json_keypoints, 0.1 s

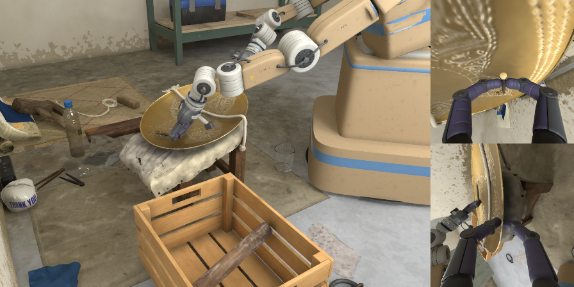R 558 164 345, 39 62 -68, -36 -58 -73, 0, tips 0 -10 146, 0 5 146. L 684 399 255, 45 -17 -88, 28 96 -4, 4, tips 0 13 129, 0 -8 130. Camera 325 1397 807, 20 -85 -48, -97 -23 0
{"right": {"points": [510.4, 90.3, 427.4, 561.2, 169.9, 352.7, 554.0, 158.3, 338.1], "thumb": [0.0, -9.6, 146.0], "index": [0.0, 5.3, 145.8]}, "left": {"points": [629.8, 419.2, 360.5, 687.5, 410.4, 254.9, 680.8, 387.0, 256.0], "thumb": [0.0, 12.6, 129.2], "index": [0.0, -8.3, 130.4]}}

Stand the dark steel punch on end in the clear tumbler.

{"right": {"points": [510.0, 89.2, 427.6, 560.8, 168.9, 353.0, 553.4, 157.0, 338.1], "thumb": [0.0, 1.2, 141.3], "index": [0.0, -1.9, 142.7]}, "left": {"points": [629.1, 419.4, 369.1, 686.4, 408.8, 263.7, 680.7, 388.9, 264.6], "thumb": [0.0, 11.4, 128.5], "index": [0.0, -5.9, 129.3]}}
